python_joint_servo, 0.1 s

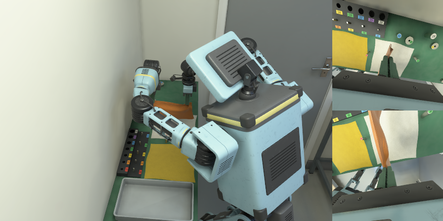R joints 137 14 -110 94 -63 76 -154, 463 -22 216, -1 1 -100, 72 -69 -2, 2. L joints 117 18 -87 67 -86 97 -85, 593 114 216, 0 0 -100, 72 -70 0, 2. Torso joints 456. Base. Camera -496 872 1148, 63 -49 -60, -62 -79 0
right.servo_j([2.396, 0.240, -1.922, 1.638, -1.108, 1.323, -2.691])
right.gripper.move(0.002)
left.servo_j([2.047, 0.315, -1.520, 1.165, -1.498, 1.693, -1.487])
left.gripper.move(0.002)
torso.move(0.456)
base.move(0.000, 0.000, 0.000)

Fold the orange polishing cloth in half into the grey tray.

right.servo_j([2.396, 0.239, -1.922, 1.637, -1.107, 1.324, -2.692])
right.gripper.move(0.003)
left.servo_j([2.047, 0.315, -1.520, 1.164, -1.499, 1.693, -1.487])
base.move(-0.002, 0.002, 0.000)
